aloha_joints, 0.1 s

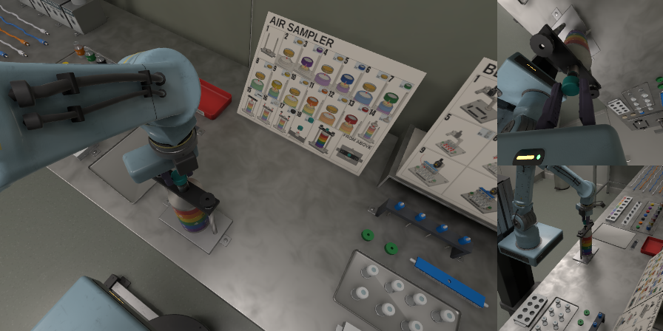R joints 8 10 24 118 -22 62 118, 431 91 242, 0 0 -100, 90 -43 0, 26. Torso joints 553. Base. Camera 285 -125 664, 45 26 -86, 55 -83 4
[0.132, 0.167, 0.419, 2.063, -0.379, 1.084, 2.056, 0.36, 0.553, 0.000, 0.000, 0.000]

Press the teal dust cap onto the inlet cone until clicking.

[0.132, 0.167, 0.419, 2.063, -0.379, 1.084, 2.056, 0.23, 0.553, 0.000, 0.000, 0.000]
